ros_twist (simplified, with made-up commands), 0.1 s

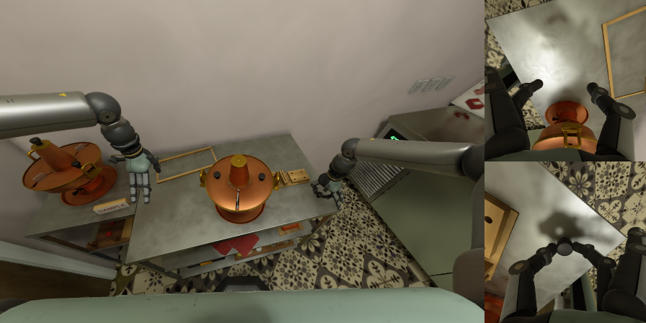R 524 -394 28, 1 1 -100, -63 -78 -1, 21, tips 0 -21 144, 23 95 135, 0 18 146, -23 95 135. L 507 337 206, -1 -1 -100, 100 -7 -1, 71, tips 0 45 145, 23 -101 131, 0 -44 147, -23 -101 131. Base. Head -1 49. Camera 134 -2 727, 66 -2 -75, -2 -100 0

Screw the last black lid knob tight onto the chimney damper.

right_twist: {linear: {x: 0.000, y: 0.000, z: 0.000}, angular: {x: 0.00, y: 0.00, z: 0.00}}
right_gripper: {position: 0.006}
right_thumb: {thumb_x: 0.000, thumb_y: 0.000, thumb_z: 0.000}
right_index: {index_x: 0.000, index_y: -0.020, index_z: 0.008}
right_middle: {middle_x: 0.000, middle_y: 0.000, middle_z: 0.000}
right_ring: {ring_x: 0.000, ring_y: -0.020, ring_z: 0.008}
left_twist: {linear: {x: 0.000, y: 0.000, z: 0.000}, angular: {x: 0.00, y: 0.00, z: 0.00}}
left_gripper: {position: 0.073}
left_thumb: {thumb_x: 0.000, thumb_y: 0.000, thumb_z: 0.000}
left_index: {index_x: 0.000, index_y: 0.000, index_z: 0.000}
left_middle: {middle_x: 0.000, middle_y: 0.000, middle_z: 0.000}
left_ring: {ring_x: 0.000, ring_y: 0.000, ring_z: 0.000}
cmd_vel: {linear: {x: 0.000, y: 0.000}, angular: {z: 0.00}}
head: {pan: 0.00, tilt: 0.00}
